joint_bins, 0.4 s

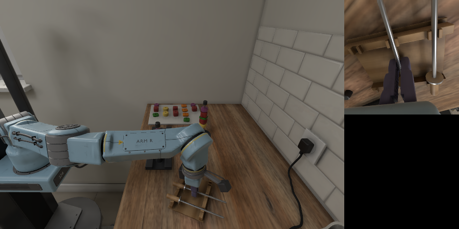R joints 37 75 75 44 141 -103 61, 742 -219 27, 9 -4 -99, -39 -92 0, 5. Torso joints 497. Camera 669 -560 503, 0 87 -50, 100 0 1

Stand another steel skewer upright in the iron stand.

127 125 128 125 132 124 128 0 128
